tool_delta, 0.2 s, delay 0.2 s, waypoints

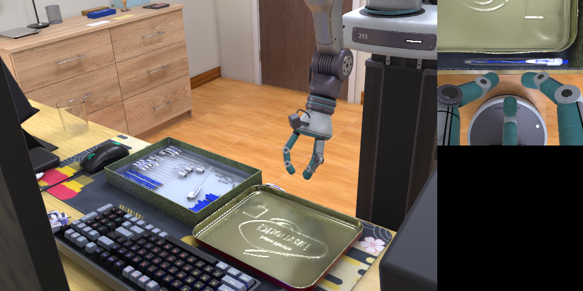R 136 483 820, -32 88 -34, -36 22 91, 27, tips 0 -20 123, 17 10 123, -17 10 123. Camera 538, -4 45 89, 100 8 0

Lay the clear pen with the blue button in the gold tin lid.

R498499505498496500501t500500500i500500500m500500500
